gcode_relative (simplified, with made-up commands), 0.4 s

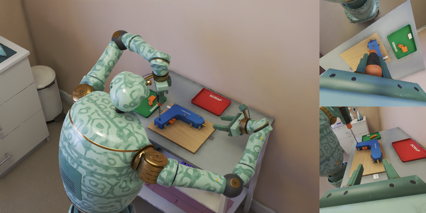R 568 -163 119, -25 88 -41, 96 27 -1, 56. L 407 60 196, 0 0 -100, 47 88 0, 29. Base. Camera -445 -1040 1514, 43 56 -70, 79 -61 0

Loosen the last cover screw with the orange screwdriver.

T2 G91 G1 X0.7 Y3.7 Z0.1 A0.0 B0.0 C47.4 S0.0
